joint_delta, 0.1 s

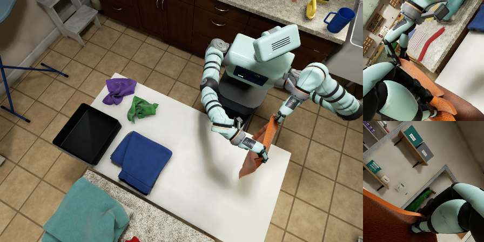R joints 116 14 -23 33 121 -68 -23, 636 160 1241, 15 69 -71, 15 70 70, 0, tips 13 36 105, 18 44 106, 3 42 106. L joints 132 72 -56 105 141 -130 101, 451 160 1244, 10 6 -99, -98 17 -9, 0, tips 11 -29 105, 18 -41 105, 3 -44 105. Torso joints 159. Base. Camera 923 -51 2014, -34 -16 -93, -45 89 1

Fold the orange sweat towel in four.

R500500500500500500500500t506544473i497473484m502484490 Lt507462477i496527483m501512493 B500500500
